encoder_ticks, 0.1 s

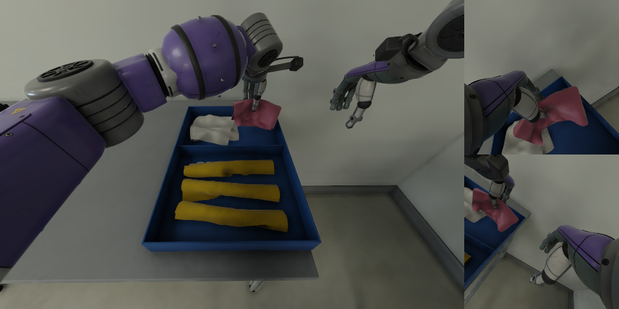R joints 123 67 -74 114 71 -80 47, 537 -268 1022, 0 0 -100, 100 0 0, 60, tips 15 10 124, 21 84 125, 4 84 125, -12 85 122. L joints 121 4 -82 65 52 -76 60, 669 -72 973, 5 -1 -100, -100 5 -5, 2, tips 14 -32 125, 21 -49 125, 4 -49 126, -13 -48 122. Torso joints 360. Base. Head 0 46. Camera 187 0 1240, 70 0 -72, 0 -100 0
3451,2809,1203,3339,2857,1137,2578,60,15,10,124,21,84,125,4,84,125,-12,85,122,3427,2093,1118,2790,2643,1183,2730,2,14,-32,125,21,-49,125,4,-49,126,-13,-48,122,360,0,0,2048,2048,2570

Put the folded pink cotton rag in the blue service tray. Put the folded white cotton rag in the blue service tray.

3450,2809,1203,3339,2857,1138,2578,60,15,9,124,22,84,125,4,84,125,-12,85,122,3421,2086,1124,2761,2668,1175,2701,0,16,-48,119,20,-40,122,4,-44,123,-13,-47,122,360,0,0,2048,2048,2568
